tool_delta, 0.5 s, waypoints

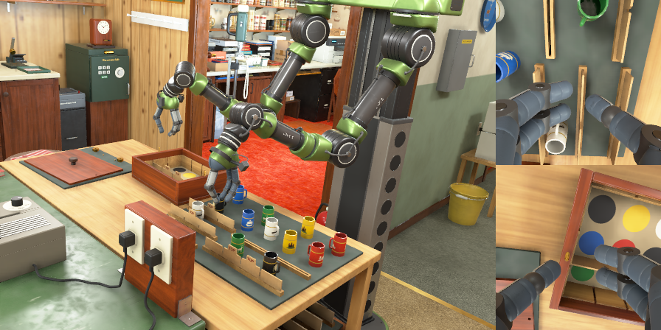R -265 506 1733, 0 100 0, 88 0 -47, 30, tips 0 -24 145, 12 23 146, -12 23 146. L -29 530 1205, 0 100 0, -73 0 -69, 12, tips 0 15 145, 12 -14 146, -12 -14 146. Base. Camera 675, 3 34 94, 100 -9 0

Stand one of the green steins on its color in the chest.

R500500500500500500500t500500500i500500500m500500500 L500500500500500500501t500500500i500500500m500500500 B487585501
